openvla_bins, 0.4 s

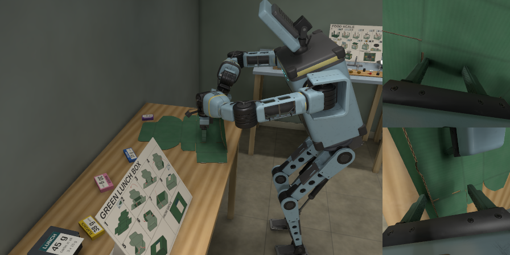R 122 -83 1779, -32 82 48, -95 -29 -15, 90. L 66 40 1711, 0 87 50, 3 -50 87, 74. Base. Camera 904, -2 -87 -50

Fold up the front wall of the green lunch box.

110 144 138 127 129 128 209 128 128 128 128 128 128 172 128 128 128
